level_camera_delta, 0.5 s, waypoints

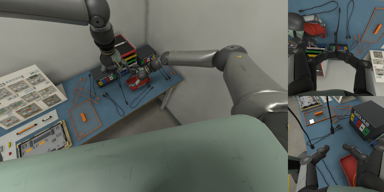R -103 604 445, -80 57 -18, -22 0 97, 34, tips 0 -27 145, 23 102 130, 0 25 147, -23 102 129. L -162 430 391, -10 98 15, -83 0 -56, 0, tips 0 10 129, 23 -78 145, 0 -4 130, -23 -84 143. Base. Camera 756, 0 88 48, 100 0 0

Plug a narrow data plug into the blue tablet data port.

R490503499500500500500t500500500i500501499m500500500r500500500 L500500500t500495497i500500500m500508495r500496496 B500500500
